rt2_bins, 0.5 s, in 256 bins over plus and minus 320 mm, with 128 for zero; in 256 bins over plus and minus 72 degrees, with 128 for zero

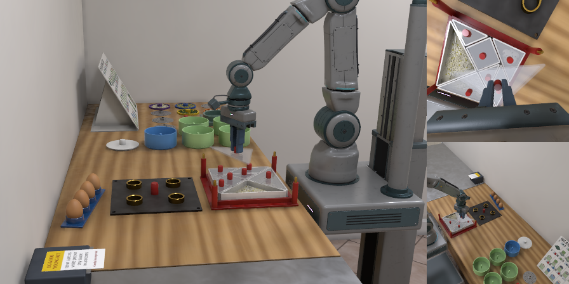R 359 -18 122, 0 -1 -100, 48 -88 0, 15. Base. Camera 672 1470 609, -15 -94 -30, -99 15 2

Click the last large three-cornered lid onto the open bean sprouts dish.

0 123 159 127 128 128 199 254 128 128 128
